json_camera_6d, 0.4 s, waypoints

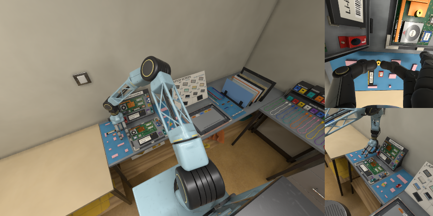R -358 170 1076, 4 74 68, 50 57 -65, 6, tips 0 -16 158, 30 113 166, 0 13 161, -30 113 166. Base. Camera 935, 0 -69 -72
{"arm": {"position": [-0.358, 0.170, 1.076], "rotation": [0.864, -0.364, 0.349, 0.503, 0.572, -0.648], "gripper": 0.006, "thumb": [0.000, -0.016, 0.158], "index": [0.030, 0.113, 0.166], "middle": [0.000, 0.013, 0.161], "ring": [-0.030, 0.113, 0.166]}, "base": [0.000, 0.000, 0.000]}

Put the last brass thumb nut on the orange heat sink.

{"arm": {"position": [-0.296, 0.185, 1.059], "rotation": [0.725, -0.496, 0.478, 0.687, 0.469, -0.555], "gripper": 0.000, "thumb": [0.000, -0.014, 0.157], "index": [0.030, 0.114, 0.166], "middle": [0.000, 0.010, 0.159], "ring": [-0.030, 0.113, 0.166]}, "base": [0.000, 0.000, 0.000]}
